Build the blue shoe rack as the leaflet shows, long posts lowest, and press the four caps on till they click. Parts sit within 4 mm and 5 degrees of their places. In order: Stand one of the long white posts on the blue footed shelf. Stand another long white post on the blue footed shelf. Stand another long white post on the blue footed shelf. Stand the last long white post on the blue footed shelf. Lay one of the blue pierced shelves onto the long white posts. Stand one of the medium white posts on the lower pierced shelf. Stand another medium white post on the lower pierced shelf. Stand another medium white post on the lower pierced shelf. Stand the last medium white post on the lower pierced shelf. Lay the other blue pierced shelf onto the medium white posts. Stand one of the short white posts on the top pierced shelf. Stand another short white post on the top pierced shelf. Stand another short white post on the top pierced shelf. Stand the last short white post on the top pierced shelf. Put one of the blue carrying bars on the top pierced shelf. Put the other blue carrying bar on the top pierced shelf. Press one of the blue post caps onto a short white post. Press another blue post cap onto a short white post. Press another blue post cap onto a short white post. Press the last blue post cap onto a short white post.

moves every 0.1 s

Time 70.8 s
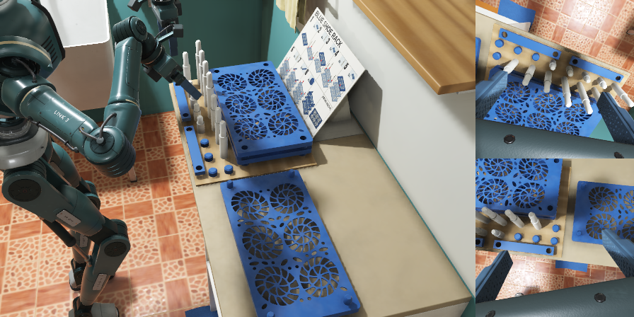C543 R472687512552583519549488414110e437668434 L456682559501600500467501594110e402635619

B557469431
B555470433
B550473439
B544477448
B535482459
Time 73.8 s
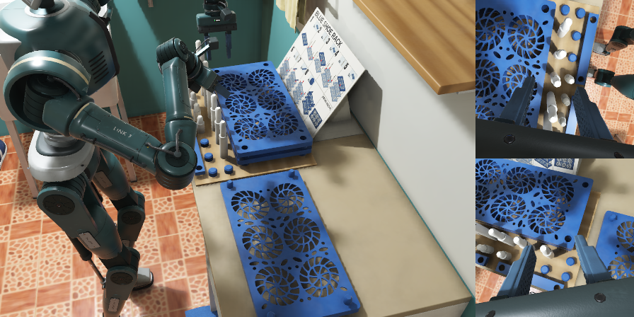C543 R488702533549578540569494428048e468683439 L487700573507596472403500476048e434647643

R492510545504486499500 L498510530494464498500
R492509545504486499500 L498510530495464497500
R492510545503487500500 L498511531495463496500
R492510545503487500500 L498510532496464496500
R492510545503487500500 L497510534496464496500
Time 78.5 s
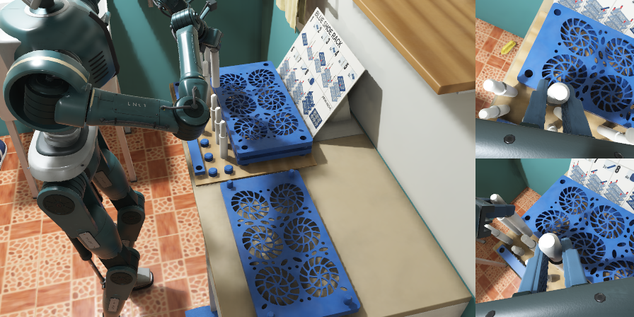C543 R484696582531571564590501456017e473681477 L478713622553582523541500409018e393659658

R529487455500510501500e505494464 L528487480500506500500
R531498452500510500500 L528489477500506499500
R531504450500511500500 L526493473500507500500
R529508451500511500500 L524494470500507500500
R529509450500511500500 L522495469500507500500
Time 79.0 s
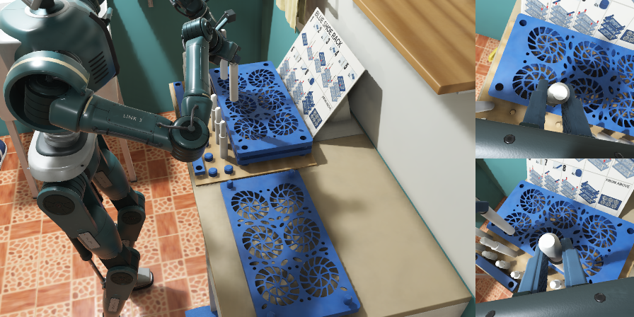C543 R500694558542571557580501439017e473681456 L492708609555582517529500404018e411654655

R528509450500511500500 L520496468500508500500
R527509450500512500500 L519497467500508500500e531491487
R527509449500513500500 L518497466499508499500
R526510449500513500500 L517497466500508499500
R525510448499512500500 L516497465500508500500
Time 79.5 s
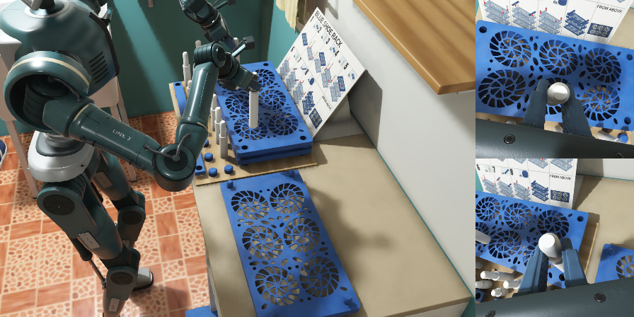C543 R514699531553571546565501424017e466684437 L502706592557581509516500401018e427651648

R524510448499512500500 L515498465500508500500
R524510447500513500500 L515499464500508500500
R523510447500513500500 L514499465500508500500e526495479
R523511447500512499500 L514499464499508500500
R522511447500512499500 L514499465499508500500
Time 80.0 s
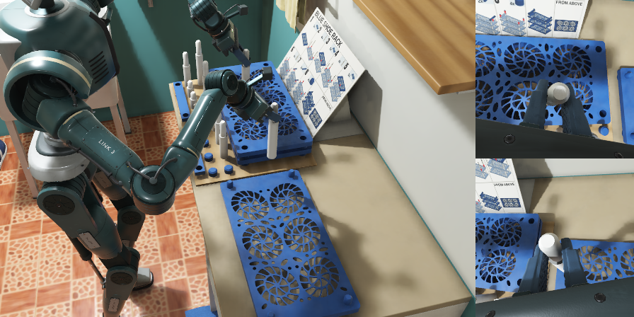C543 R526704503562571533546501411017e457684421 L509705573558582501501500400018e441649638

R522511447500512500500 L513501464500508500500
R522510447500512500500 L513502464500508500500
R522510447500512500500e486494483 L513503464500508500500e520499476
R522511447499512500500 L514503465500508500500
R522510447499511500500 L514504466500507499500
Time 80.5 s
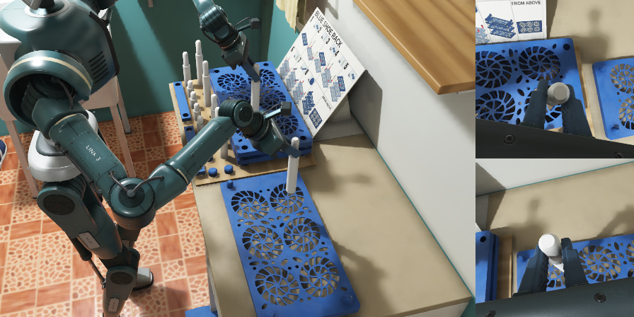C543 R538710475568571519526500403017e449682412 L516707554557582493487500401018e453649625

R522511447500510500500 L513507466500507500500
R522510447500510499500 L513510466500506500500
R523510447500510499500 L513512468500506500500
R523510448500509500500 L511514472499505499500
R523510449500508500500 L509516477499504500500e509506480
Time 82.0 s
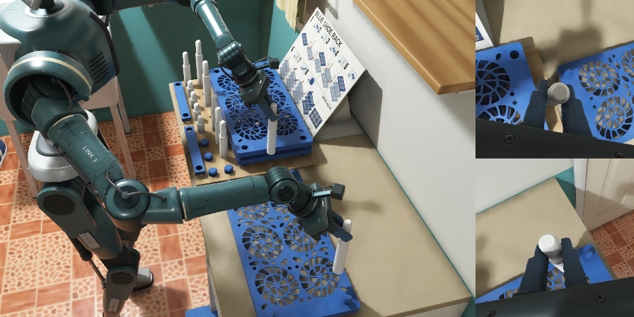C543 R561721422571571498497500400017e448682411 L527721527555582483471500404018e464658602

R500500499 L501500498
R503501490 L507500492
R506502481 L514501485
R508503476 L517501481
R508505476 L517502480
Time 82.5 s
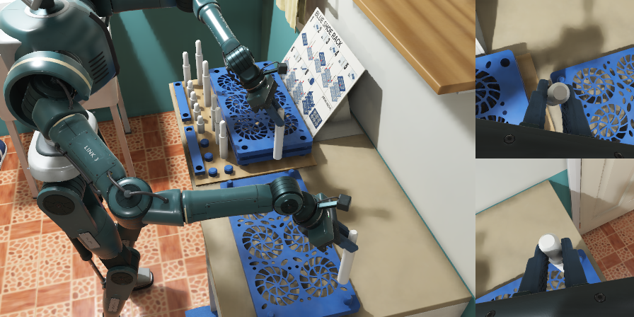C543 R564722414571571498497500400017e450681412 L533721521555582484471500404018e466660595

R508506477 L518502481
R507508478499501500500 L518503481499500499500
R505508486 L517504481
R502508494 L516505483
R500510499 L511505489
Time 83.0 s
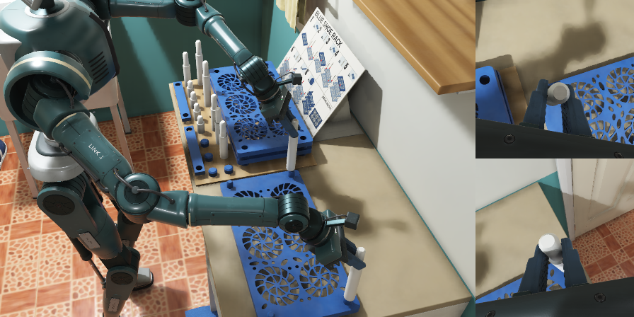C543 R566726407571571497497500400017e453682415 L542723512555582483471500404018e467664581

R499515500 L504507496
R500517501 L500511500
R501515500 L500515500
R500510500 L500516500
L500515500
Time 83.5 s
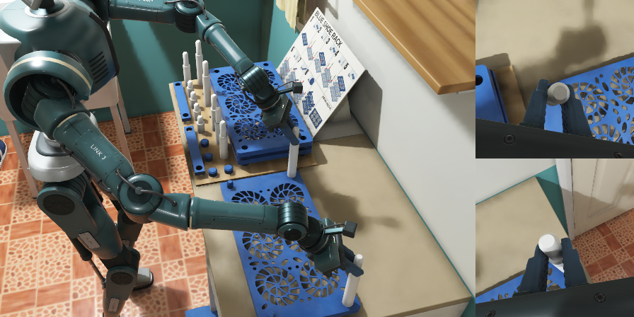C543 R566732407571571497496499400017e453684417 L542730511555581483471500404018e467667578

L500510500
hold
hold
hold
R501501500500500500500
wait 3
R500502500500500500530 L500504500500500501530
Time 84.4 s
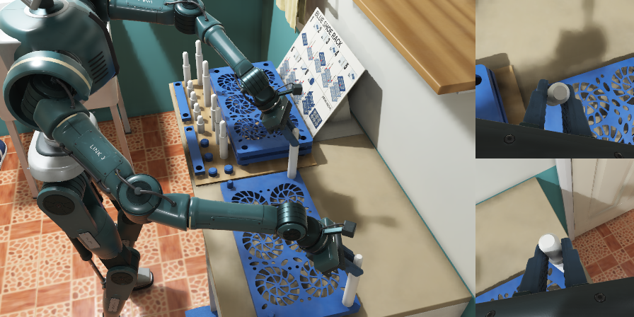C543 R566732407571570497497499400017e453684417 L542730511556581483471500404018e467668578

R500502500500500501500 L499502500
R500501500 L500500500
hold
R500498500 L500498501
R500498500
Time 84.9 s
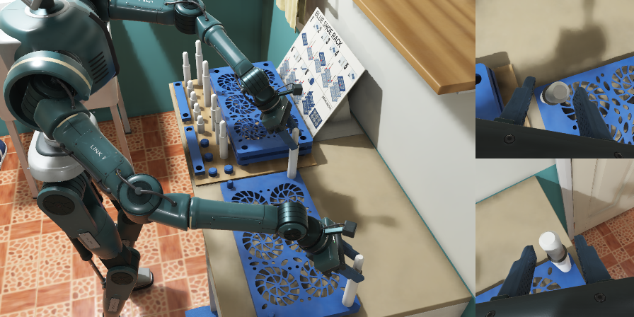C543 R566732407570571497497499400047e453684417 L542731511555582483471500404048e467668578

L500498500
R499497500 L500498500
R497492500 L499494500
R494484500 L497489501
R490474500 L495482502
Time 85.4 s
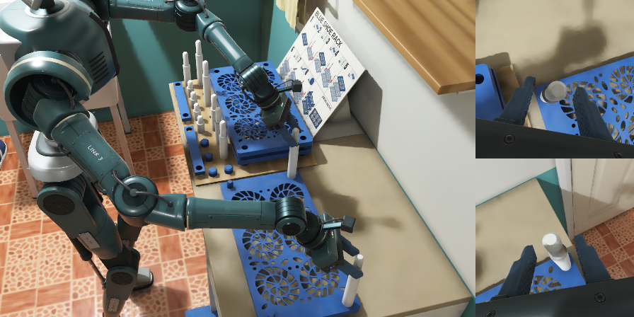C543 R564727407570571497496499400047e452683414 L541727512555582483471499404048e467667580

R487468503500499500500 L494478502
R483472513500497500500 L493475503
R480480526501496500500 L492476505
R476486539501494500500 L488482513500499500500
R473488546500492499500 L484490522500498500500
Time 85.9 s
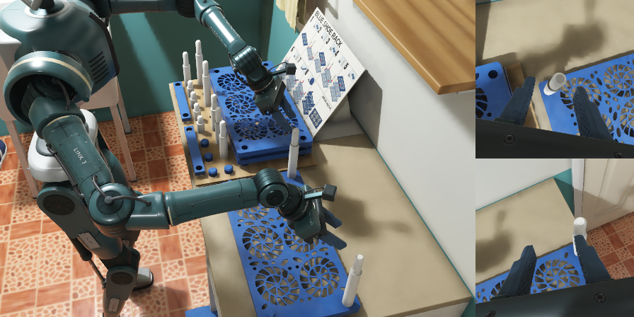C543 R554715419571571502503499400047e442679405 L536716516556581483472500404048e467660587

R471490550500491499500 L481494530500497500500
R471490551500490500500 L479497534500497500500
R472492551501489500500 L478498536500497500500
R473493553501489500500 L478498536500497501500
R474495554501488500500 L478499536500496501500e487492535
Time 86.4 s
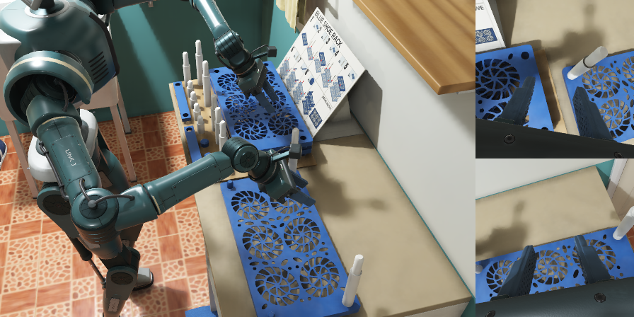C543 R539710446570570515521500402047e436678400 L525714534556581486477499403048e463656606

R475496554500487499500 L479500537500496501500
R476499555500487499500 L479500537501496500500
R477501556501487499500 L479501537501495500500
R478502556501486499500e510506508 L479502537500495501500
R478502556501486499500 L480502538500495501500
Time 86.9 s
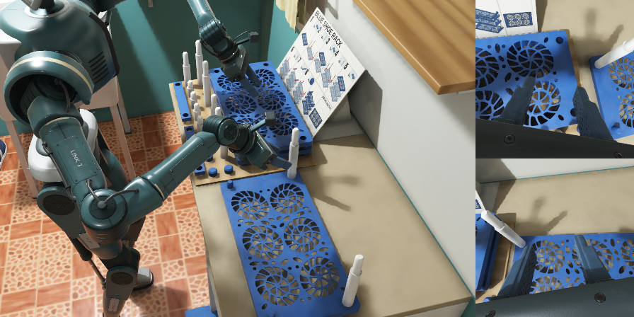C543 R527710475566568532544499410047e438681403 L514715553557582491485499401048e454655624

R479502556500486499500 L480502538500495500500
R480504556500485500500 L481502538500495500500e476498527
R480504556501485500500 L481503538500495501500
R480504556501485499500 L481503538501495500500
R480505556501485499500 L480503538501494500500
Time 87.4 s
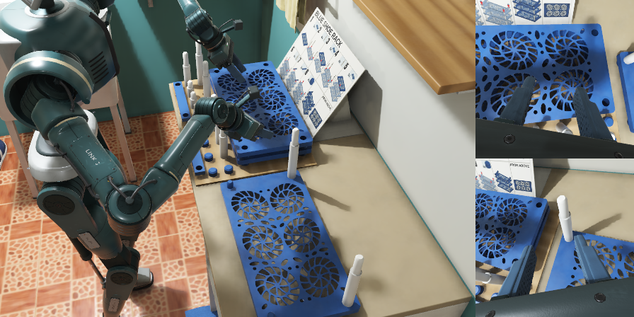C543 R516712504556567549566499425047e447687412 L504716573558581497495500400048e440655639

R480505555501485499500 L480503538500494501500
R480505555501485499500e519510527 L481503538500495501500
R480505555501485499500e519508529 L481503538500495500500
R479505556501486500500e519509532 L480502538500495500500
R478504555501486500500 L480501538500494500500
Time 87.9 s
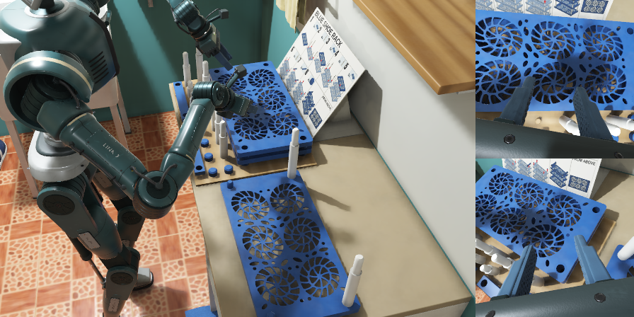C543 R505714533542565563583500445047e457693427 L494717593558582502504499400048e421657651

R478504555501486499500 L480501538501495500500
R478504554501486499500 L480501538501495500500
R477503554501486500500 L480502538500495501500
R477503554501487500500 L480501538500495501500
R477503554501488500500 L480501538500496500500
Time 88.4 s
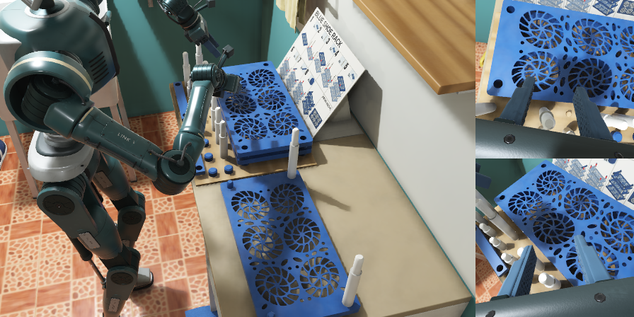C543 R494716562526564572594500467047e464697448 L483717613557582508513500401048e398659657

R477503553501488500500 L480501537500496500500
R476502553501488500500e506498543 L480501538500496500500
R476502552501489499500e504496543 L480501537500496500500
R477502552501490499500 L481502536500496500500e462505494
R477503552501491500500 L482502533500497501500e466508493
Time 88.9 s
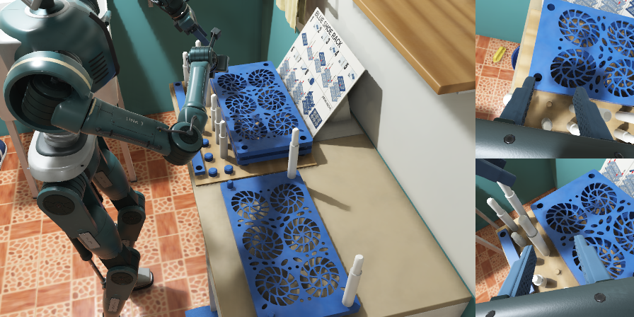C543 R481718590511563577599500486047e467696471 L473718633557582511520500402048e376661657

R478503549501492500500 L485502529500498500500e472506493
R480504545501493500500 L487503525500498500500
R484505537501495500500 L489506520
R488506529501497500500 L492507514
R493509517 L496508507500499500500
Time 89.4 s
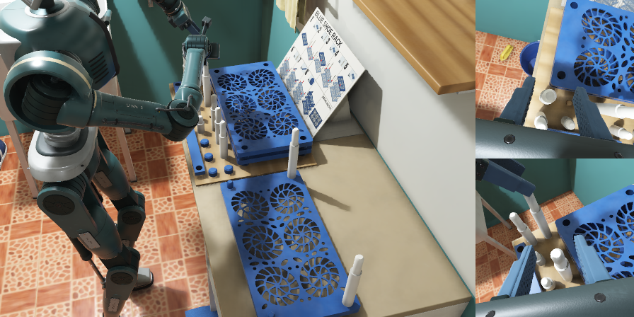C543 R472720610503562579600500496047e463694491 L467721643556582513522500403048e365662654

R497511506500499500500 L498508502
R500508500 L500505499
L501502500
hold
hold
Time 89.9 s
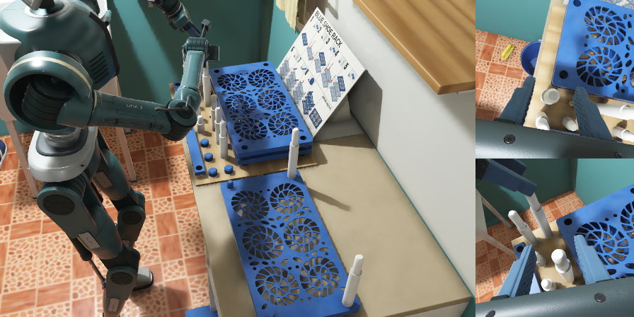C543 R472723611502562579600500497047e462695493 L467722643556582513523500403048e365662654

R501508500 L500508499
R501517501500500501500 L500517499501500499500
R501526501 L500525500
R500528500500500500483 L500528500500500500483
R500524499 L499525500
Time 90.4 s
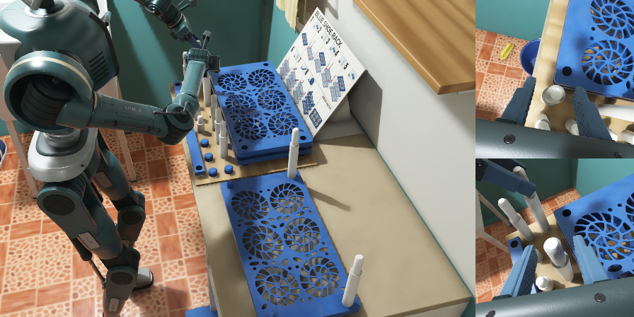C543 R472733611502562579600501497040e460699493 L467733643556582513523500403042e368661655

R500517500 L499517500
R500509500 L499508500
R500503500 L500503500
hold
R501500500500501500469 L500500500500500500470
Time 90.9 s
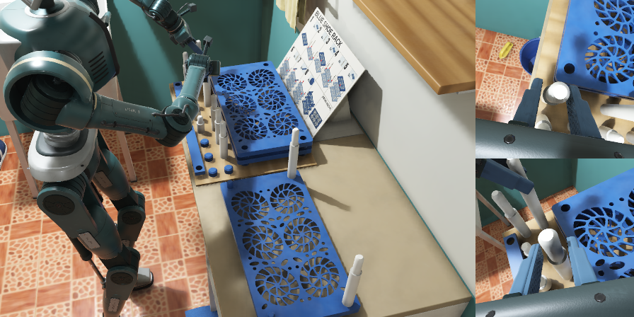C543 R472737611502562579600501497030e458701493 L467737643556582513523500403031e370661655

R500500500
hold
hold
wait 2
R500499500 L500499500
R500492500 L500494500
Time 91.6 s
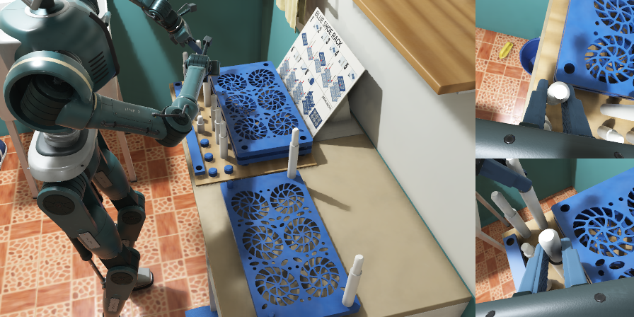C543 R472737611503562579600501496017e458701493 L467736643556582513523500403018e370661655

R500483500 L500488500
R499473497 L500480500
R498468491 L501475499e489503497
R496464478500502500500 L502468497500501500500
R494463466500504500500 L504462495500502500500
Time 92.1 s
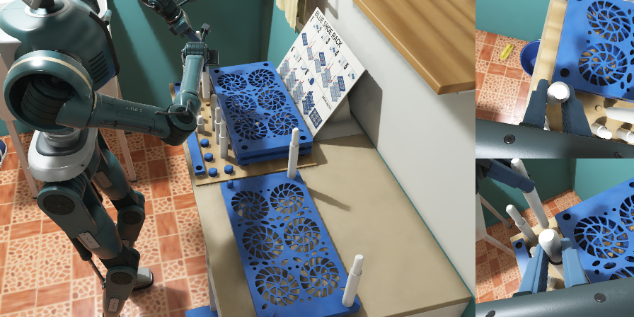C543 R471723607504562579600500495017e463697489 L468725643557581513523500403018e366662654

R492463459500505500500 L507460490500503500500
R492464456500506501500 L511461485500503500500
R494468454500506501500 L515464479500503500500
R498471452500507500500 L518468475500503500500
R502476449500507500500 L520473472500503500500
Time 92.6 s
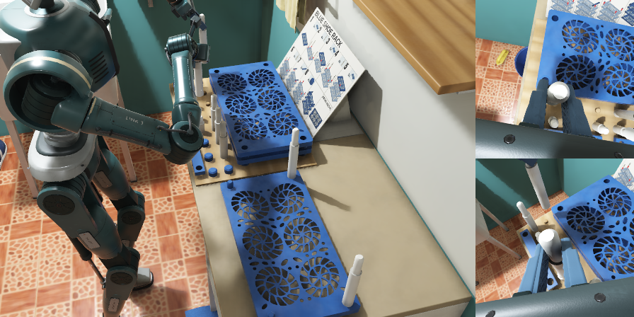C543 R469705583512561578599500484017e468695469 L473706634557582510517500402018e372661656

R505481447500508500500 L522476469500504500500
R508486446500508501500 L523480466500505500500
R511490445500508501500 L522482465500505500500
R514493444500509500500 L520485463500505500500
R516496443500509500500 L517486460500504499500
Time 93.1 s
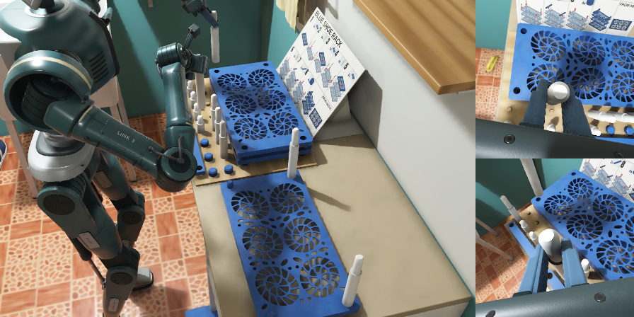C543 R473698555524561575595501469017e465693444 L484696616557582506509500400018e392657658

R517499444499509500500 L513489458500504499500
R519501444499510500500 L509491457500505500500e538487493
R519503445500510500500 L506494456499506500500
R520504444500510500500e466485448 L503495456500506500500
R520505445500510500500 L500497455500505500500
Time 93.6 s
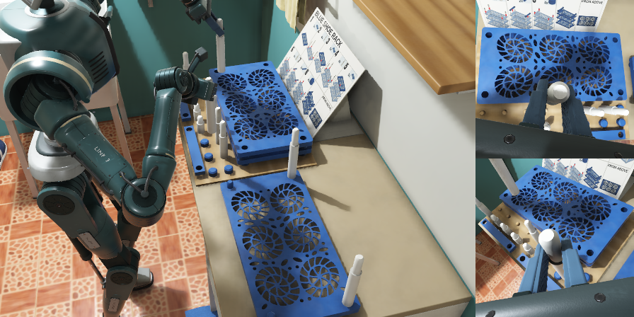C543 R483698525537561570588500453017e451689417 L489691594558582500500500400018e412651654

R520505445500510500500 L498498455500505500500
R519506445500510500500 L494501455500505500500
R518506444500510500500 L493502455499505500500e534490481
R518507444500510500500 L492502456499506500500
R518508444500510500500 L491503456500506500500
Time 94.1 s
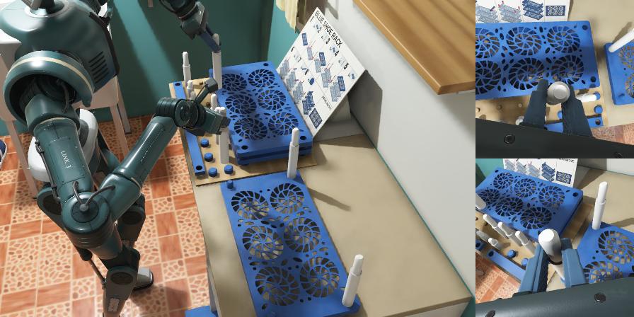C543 R493701496549561562579500438017e429677397 L486691570558582495491500400018e431646645

R516509444500510500500 L491505456500505500500
R516509444500510500500 L492507456500505500500
R515510444500510500500 L492508456500505500500e534495466
R515511444500509500500 L493510457500505500500e532497462
R514512443500509500500 L495513458500504500500e530501462
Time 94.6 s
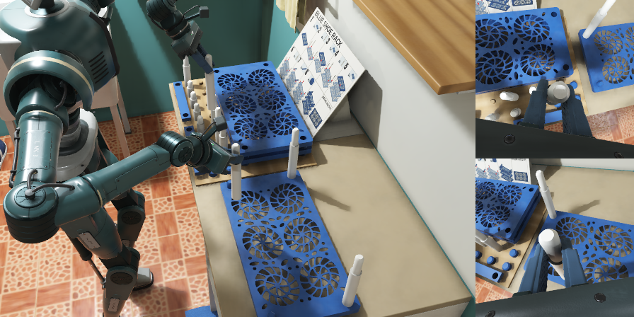C543 R501707467558561553567501426017e412661390 L481695547557582490482500402018e449644628

R513513443499509500500 L497517459500504500500e528506461
R512514444499508500500 L499520460500504500500e525510462
R511515444500508500500 L500523462499504500500e520511463
R511516444500508500500 L503527467499504500500e515514469
R510515445500507500500 L505528471500504500500e513518474
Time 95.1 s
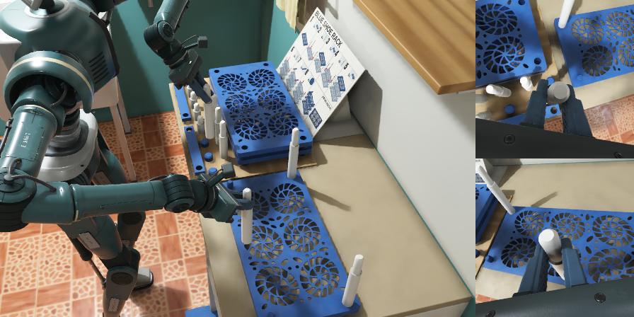C543 R507714438565562544555501417017e405653389 L481707527556582486475500403018e462649608

R510513448499506499500e496503500 L506526476500503500500e511518477
R509513452499505499500e499505500 L505523479500502500500
R507512460500504500500 L504520483500502500500
R506509466 L503515486
R504506476500502500500 L502512490
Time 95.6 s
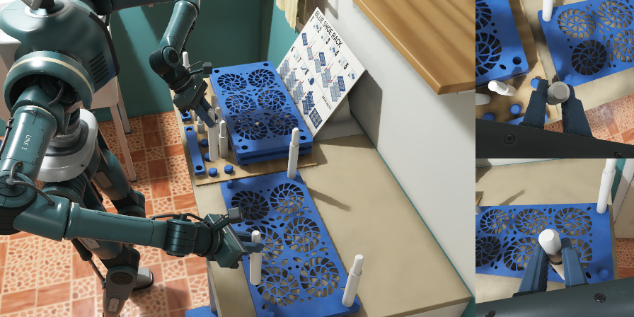C543 R511721414569562538548500412017e405655389 L484718517555582484472500404018e465657598

R503504484 L502508492499501500500
R501502492 L501504496
hold
R500500500
hold
R501500499 L501500498
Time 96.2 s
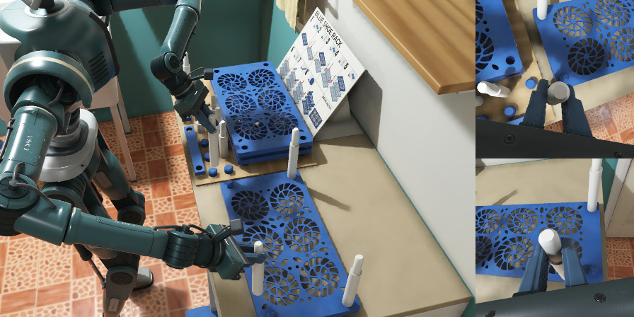C543 R512722410569562537547500412017e406656389 L484720515555582483471500404018e466659596

R505501492 L507501491
R509501484 L514501483
R512502479 L518502479
R513503479 L518504478
R512504480 L518505479
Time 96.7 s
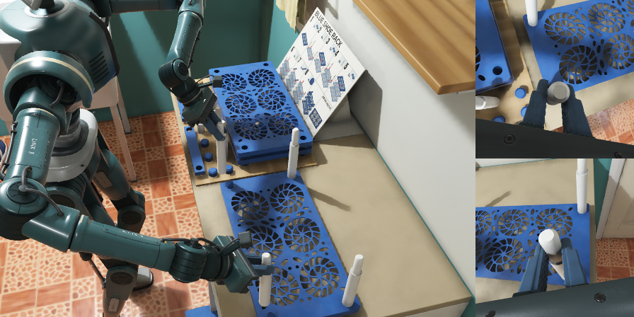C543 R517723402569562538548500412017e410660389 L491722506555582483471500404018e467660589

R511505481499501500500 L517506481
R507506488 L510507488
R503507495 L503508496e500503494
R500511500 L500511500e500502497
R500514500 L500514500
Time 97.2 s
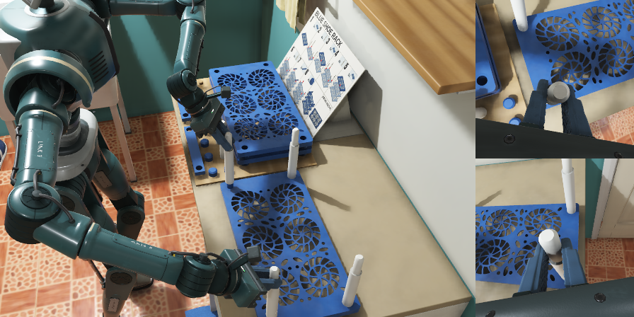C543 R520726397570562537547500412017e413663390 L495726501555582483471500404018e467662583

R500517500 L500516500
R500516500 L500515500
R499510500 L500510501
hold
R500504500
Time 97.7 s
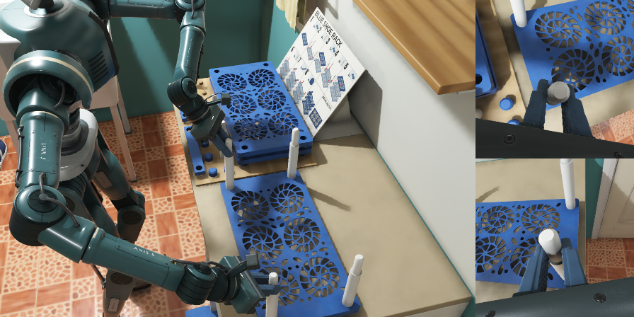C543 R520731397570561537547500412017e415665390 L495731501555581482471499404018e467665583

L500504500
R500504500500499500531 L500504500501500500530
L500503500
R501500500
L500498500
